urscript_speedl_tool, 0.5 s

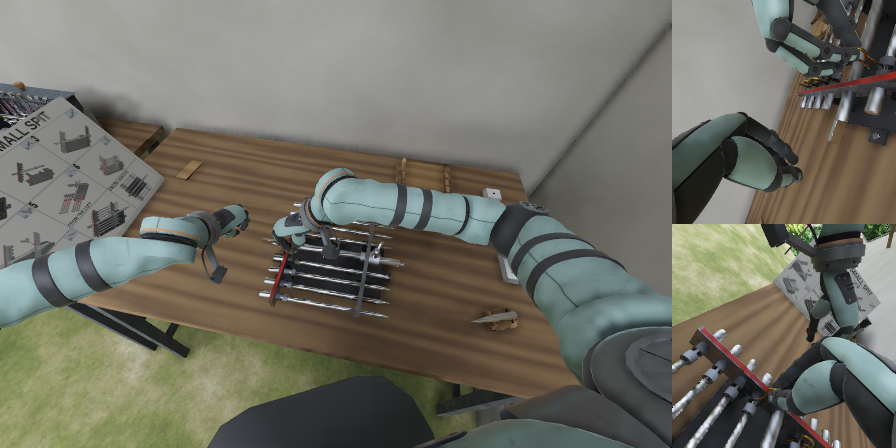R -86 487 319, -4 100 1, -98 -4 21, 0, tips 11 34 104, 14 44 104, 3 46 104. L -206 478 366, -16 92 36, -54 22 -81, 3, tips 13 -32 105, 18 -47 105, 3 -47 105. Base. Camera 613, 2 78 63, 100 -2 0

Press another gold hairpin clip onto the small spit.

speedl(in_tool([-0.003, -0.002, 0.020, -0.03, 0.01, 0.03]), a=5) # right
rq_move(255) # right
set_thumb([0.000, -0.009, 0.005]) # right
set_index([0.002, 0.007, 0.005]) # right
set_middle([0.002, -0.002, -0.001]) # right
speedl(in_tool([0.000, 0.000, 0.000, 0.00, 0.00, 0.00]), a=5) # left
rq_move(245) # left
set_thumb([0.000, 0.000, 0.000]) # left
set_index([0.000, 0.000, 0.000]) # left
set_middle([0.000, 0.000, 0.000]) # left
set_base([0.000, 0.000, 0.000])
